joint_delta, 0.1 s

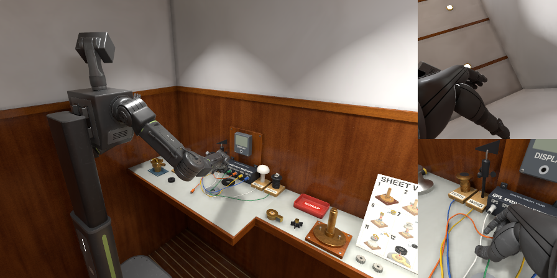R joints 12 49 -28 85 79 -39 6, 498 -281 90, -8 52 -85, 100 6 -6, 14, tips 13 20 104, 13 58 105, 5 36 62, -9 34 55, -18 32 50. L joints -22 13 -10 135 12 47 -87, 353 200 488, 52 50 70, 6 79 -61, 81, tips 13 10 103, 18 -89 104, 3 -90 105, -11 -90 102, -24 -88 86. Torso joints 917. Base. Camera -415 -1002 731, 72 60 -35, 63 -78 -3

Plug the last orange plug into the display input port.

R528487497458601425326499t500500500i500500500m500500500r500500500l500500500 B500500500
